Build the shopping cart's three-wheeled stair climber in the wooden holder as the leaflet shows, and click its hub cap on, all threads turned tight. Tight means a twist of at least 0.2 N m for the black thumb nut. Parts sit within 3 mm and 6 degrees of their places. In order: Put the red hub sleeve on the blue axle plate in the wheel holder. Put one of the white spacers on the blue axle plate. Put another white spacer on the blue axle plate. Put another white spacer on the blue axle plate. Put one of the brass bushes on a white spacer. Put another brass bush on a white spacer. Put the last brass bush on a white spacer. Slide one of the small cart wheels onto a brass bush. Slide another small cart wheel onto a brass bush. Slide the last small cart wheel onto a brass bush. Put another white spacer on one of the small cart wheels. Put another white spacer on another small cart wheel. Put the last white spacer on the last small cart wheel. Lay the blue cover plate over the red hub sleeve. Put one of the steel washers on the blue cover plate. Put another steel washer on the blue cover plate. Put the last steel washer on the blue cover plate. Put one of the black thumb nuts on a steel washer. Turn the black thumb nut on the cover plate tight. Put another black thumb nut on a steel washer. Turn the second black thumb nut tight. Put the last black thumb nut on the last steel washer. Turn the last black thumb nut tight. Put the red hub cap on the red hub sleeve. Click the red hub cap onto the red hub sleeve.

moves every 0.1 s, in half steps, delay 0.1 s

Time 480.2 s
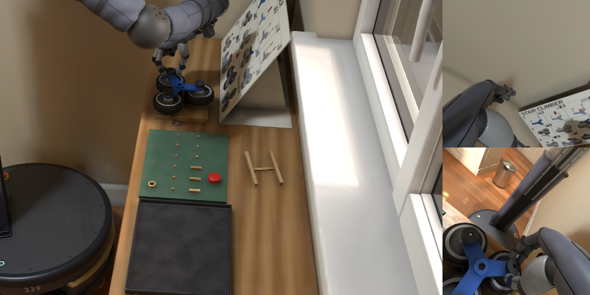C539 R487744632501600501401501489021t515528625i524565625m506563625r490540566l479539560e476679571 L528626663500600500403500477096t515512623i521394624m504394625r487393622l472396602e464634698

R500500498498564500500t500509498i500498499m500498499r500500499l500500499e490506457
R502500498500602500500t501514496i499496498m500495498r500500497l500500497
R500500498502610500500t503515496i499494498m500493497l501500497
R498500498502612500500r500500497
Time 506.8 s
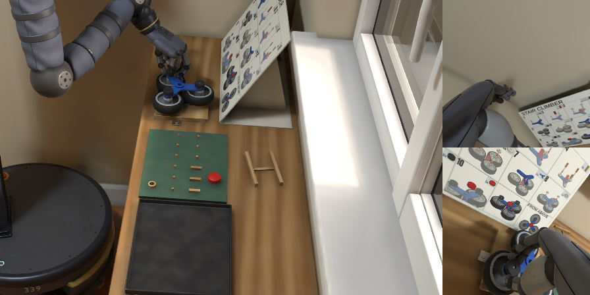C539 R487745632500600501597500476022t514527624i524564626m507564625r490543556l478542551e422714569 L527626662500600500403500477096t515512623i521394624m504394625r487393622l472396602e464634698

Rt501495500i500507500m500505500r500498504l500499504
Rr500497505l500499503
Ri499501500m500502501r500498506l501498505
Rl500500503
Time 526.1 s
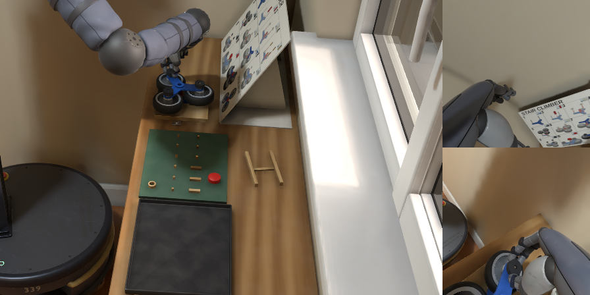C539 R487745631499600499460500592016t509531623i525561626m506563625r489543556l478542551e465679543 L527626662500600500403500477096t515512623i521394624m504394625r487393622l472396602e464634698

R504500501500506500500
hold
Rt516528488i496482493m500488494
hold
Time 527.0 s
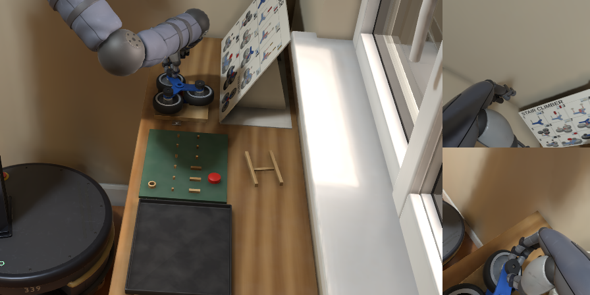C539 R488745632499600499465500594016t512531624i524562626m506562624r489543556l478542551e464679543 L527626662500600500403500477096t515512623i521394624m504394625r487393622l472396602e464634698

R500502500500508500500
R500500500500506500500
R500500498500506500500
Rt517529488
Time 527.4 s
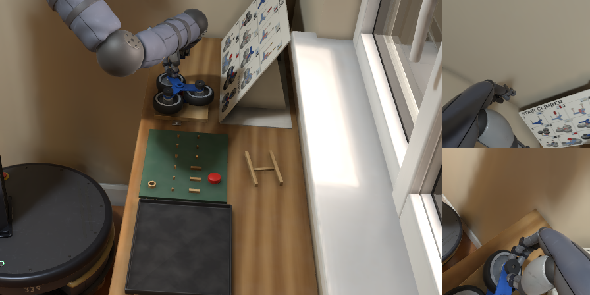C539 R488745632500600499468500595016t512531624i524562626m506562624r489543556l478542551e464679542 L527626662500600500403500477096t515512623i521394624m504394625r487393622l472396602e464634698

hold
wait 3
R500502500500506500500t518532485i496479491m499486494
R500502500500508500500t518533484
R500500498500508500500t518534484i496478491
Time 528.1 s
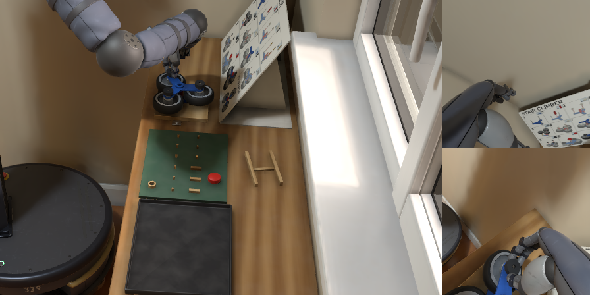C539 R488745632499600500470500595016t512531624i524562626m506561624r489543556l478542551e463679542 L527626663500600500403500477096t515512623i521394624m504394625r487393622l472396602e464634698

R500500498500508500500
R498502500500508500500
R496502501500506500500i493476489m501490495
R496500501500506500500
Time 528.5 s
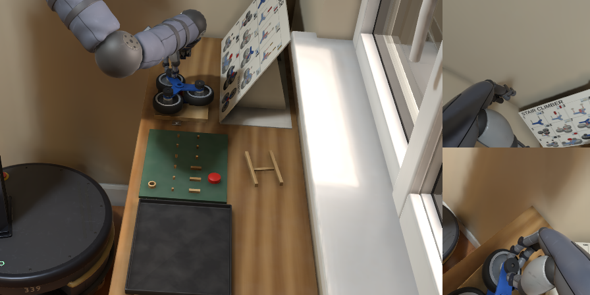C539 R488745632499600500474500597013t513532623i527562626m505558624r489543556l478542551e463679541 L528626663500600500403500477096t515512623i521394624m504394625r487393622l472396602e464634698

hold
Rt516533484i501476491m500492497
Rt512531485i503477491m500499500
hold
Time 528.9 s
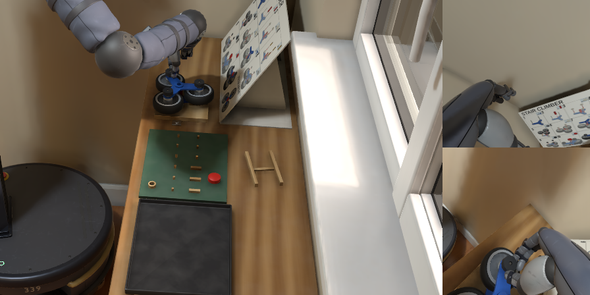C539 R489745632500600500476500597010t518533623i518564626m506552621r489543556l478542551e463679541 L528626663500600500403500477096t515512623i521394624m504394625r487393622l472396602e464634698

Rt509528487i499475490m500497498
Rt508525489i500479492m500498498
R490502499t507518493i500482494m500501501
R494502499t505514495i500484495m500505503
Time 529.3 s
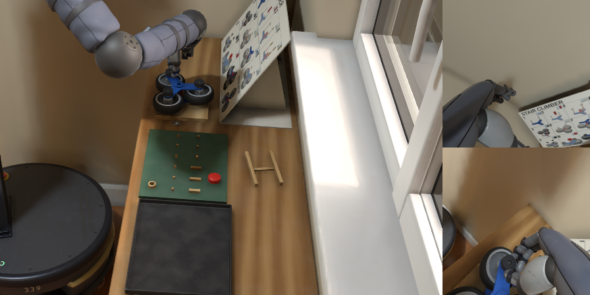C539 R490745632500600500477500597008t519534623i521565626m506549619r489543556l478542551e463679541 L528626663500600500403500477096t515512623i521394624m504394625r487393622l472396602e464634698

R498500498t503510497i500485496m500506503
R500500498t502508498i500487496m500505502
Rt501506498
Rt500505498i499488496m500502501
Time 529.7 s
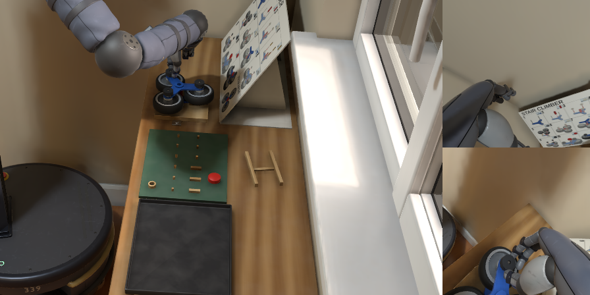C539 R490745632500600500477500597012t519533624i523565627m506556622r489543556l478542551e463679541 L527626663500600500403500477096t515512623i521394624m504394625r487393622l472396602e464634698

Rt500505499i499489497m500502501
Rt500505499
Rt500504499i500492498
Rt500501499i500497499m500500499
Rt500499500i500501500
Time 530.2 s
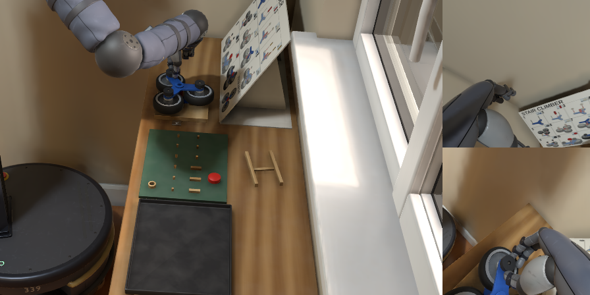C539 R490745632499600500477500597015t518532624i523565626m506558624r489543556l478542551e463679541 L527626663500600500403500477096t515512623i521394624m504394625r487393622l472396602e464634698

Rt500498500i500502500m500501500
R498500498t500497500i500503500m500503501
Rt500495500i500503500m500505501
Rt499494500i500506499m500510501r500498504l501498503
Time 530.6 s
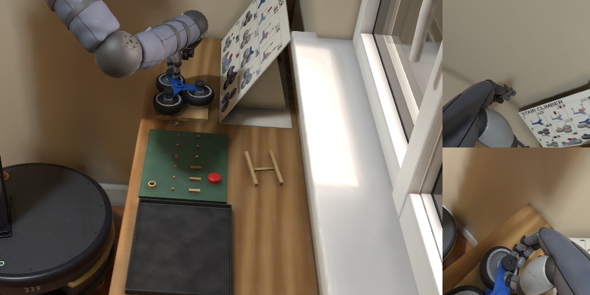C539 R490745631499600500477500597020t518529624i523569626m506560624r489543556l478542551e463679541 L527626662500600500403500477096t515512623i521394624m504394625r487393622l472396602e464634698

Rt498494501i500504499m500510501r500499504l500499503
Rt498496501i501502499r500498507l501498505
Rt498498501i501499500m501504501l500499503
R498500500500496498500r500500504
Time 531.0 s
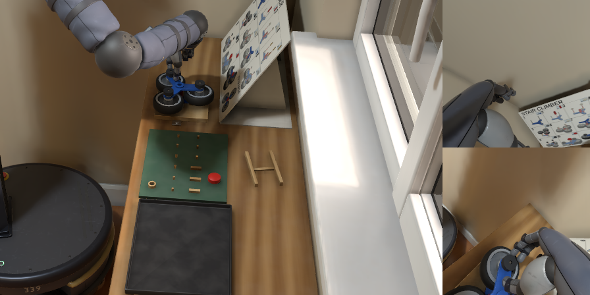C539 R490745631499600500477500597034t516522625i523573625m506571625r490541562l478540555e463679541 L527626662500600500403500477096t515512623i521394624m504394625r487393622l472396602e464634698

R490498501500478498500i500499500r500500502l500500502
R482498502500460500500r500500502
R488498502500468502500
Rr500500502l501500502
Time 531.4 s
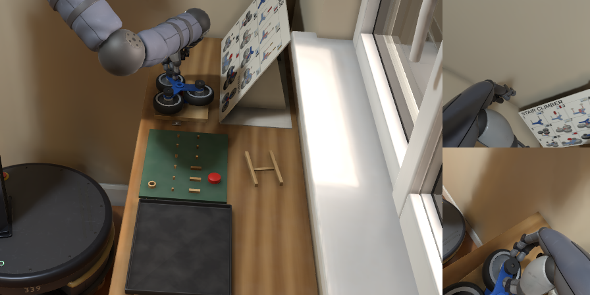C539 R488745632500600500459500591034t516522625i524572625m507572625r490541565l478540558e464679543 L527626662500600500403500477096t515512623i521394624m504394625r487393622l472396602e464634698

R498500500500498500500
hold
R498500498500506500500t499506500i500496500m500496500
R500500498500530500500t499507500i500495500m500495500
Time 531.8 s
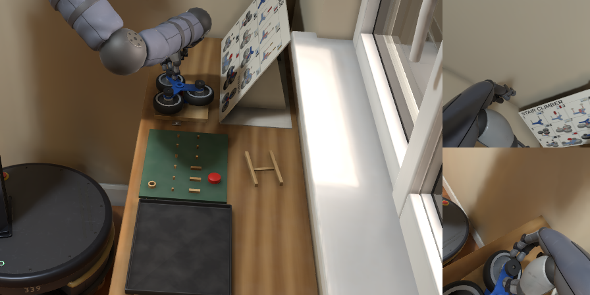C539 R487745632500600500457500590034t516522625i524572625m507572625r490541566l479540559e465680544 L527626662500600500403500477096t515512623i521394624m504394625r487393622l472396602e464634698

R498500498502552498500i500495500m500495500
R496500499502542498500t500506500i500495500m500495500
R496500499t501501499i500495500m500495500
Ri500495500m500498500
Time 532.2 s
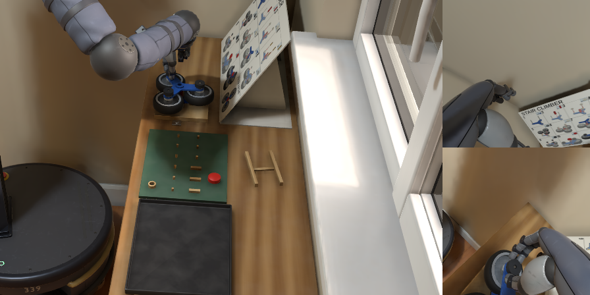C539 R487745631501600500483500599021t514529625i524565626m507566626r490541566l479540559e461680539 L527626662500600500403500477096t515512623i521394624m504394625r487393622l472396602e464634698

Ri500494500m500500499
R500502500t501513497i499496499m499494498r500500499
Rt502524493i498492497m499490496r500500497l500500497
Rt502524492i498492496m499490496l501500497
